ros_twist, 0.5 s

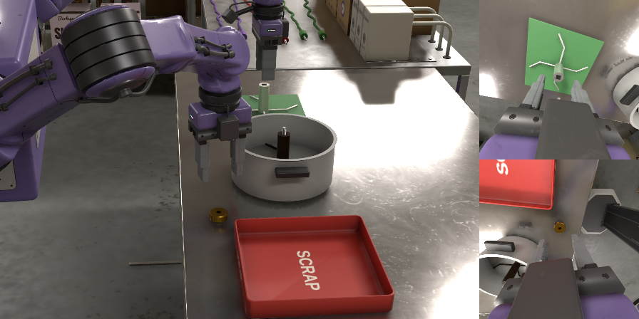R 430 -128 994, 1 0 -100, -98 -20 -1, 50. L 597 300 1001, 0 0 -100, 0 -100 0, 54. Base. Camera 258 -1228 1616, 16 86 -48, 98 -17 2

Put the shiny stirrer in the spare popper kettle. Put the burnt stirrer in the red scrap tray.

right_twist: {linear: {x: 0.132, y: 0.120, z: 0.110}, angular: {x: 0.00, y: 0.00, z: 0.00}}
right_gripper: {position: 0.050}
left_twist: {linear: {x: 0.000, y: 0.000, z: 0.000}, angular: {x: 0.00, y: 0.00, z: 0.00}}
left_gripper: {position: 0.054}
cmd_vel: {linear: {x: 0.000, y: 0.000}, angular: {z: 0.000}}
